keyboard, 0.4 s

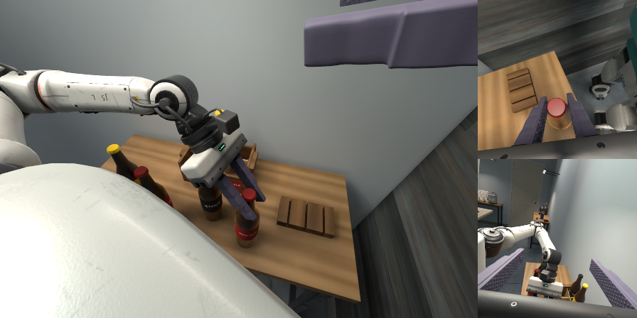R 82 29 190, -86 22 46, 45 -9 89, 128. L 32 367 212, 52 81 -28, -48 0 -88, 37. Base. Camera 1362, 0 73 69, 100 0 0

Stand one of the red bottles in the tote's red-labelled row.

L> r4 x37
